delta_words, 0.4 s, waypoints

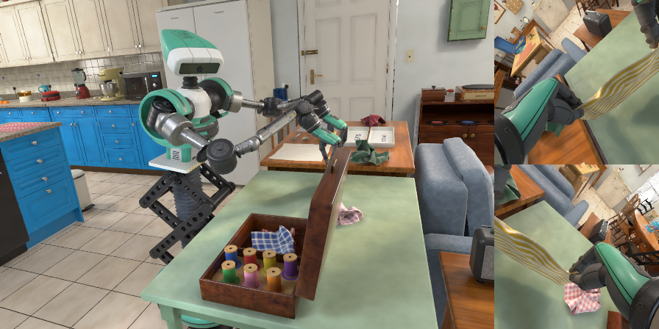R 272 418 1203, -1 100 -1, 95 1 -30, 0, tips 15 37 125, 22 48 125, 4 48 125, -12 47 122, -28 49 109. L 342 419 1393, -2 100 0, -88 -2 48, 0, tips 15 -37 125, 22 -50 126, 4 -49 126, -12 -47 122, -27 -49 109. Base. Camera 564, -3 32 95, 100 9 0

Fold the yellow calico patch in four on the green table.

R right 14 near 4 tipaway 0t501513496i499492497m500497499r500501500l500500500 L right 14 near 6 tipaway 0t501486495i499508497m500505498r500499500l500500500 B500500500
